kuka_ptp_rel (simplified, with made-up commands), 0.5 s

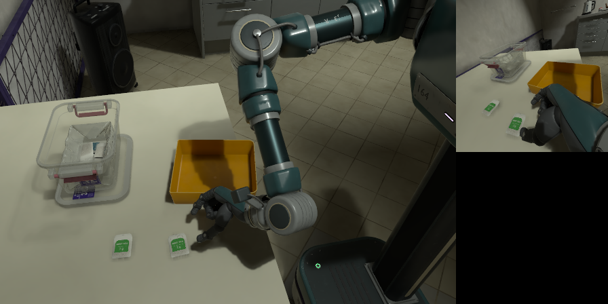R joints 84 2 -124 93 -134 103 26, 550 9 804, 73 4 -69, 6 -100 0, 35, tips 15 12 124, 15 81 125, 6 44 75, -10 40 66, -21 39 60. Torso joints 656. Camera 574 444 1432, -14 -71 -69, -98 20 0

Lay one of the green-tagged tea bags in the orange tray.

PTP_REL {A1 -3.57, A2 -3.10, A3 -0.92, A4 -12.64, A5 -1.97, A6 -6.44, A7 -5.03}
GRIP(22.9)
SET_thumb({thumb_x 0.1, thumb_y 5.5, thumb_z 0.0})
SET_index({index_x 0.0, index_y -7.4, index_z 0.0})
